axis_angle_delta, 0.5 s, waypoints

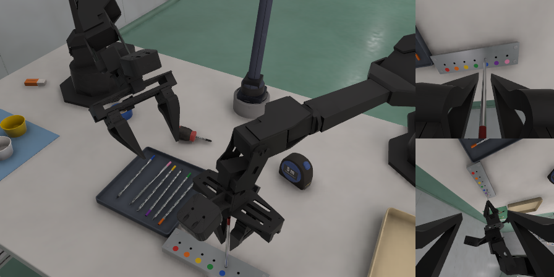R 430 -58 211, 34 61 -72, -87 50 2, 66. L 500 91 96, 17 -7 -98, 37 93 -1, 18. Camera 841 185 637, -70 -26 -66, -35 94 0

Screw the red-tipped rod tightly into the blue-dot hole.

right position: 0.0 0.0 0.0; rotation: -0.73 0.68 -0.03 0.1; gripper: 6.6
left position: 0.1 0.0 1.4; rotation: 0.00 -0.02 1.00 53.7; gripper: 0.8
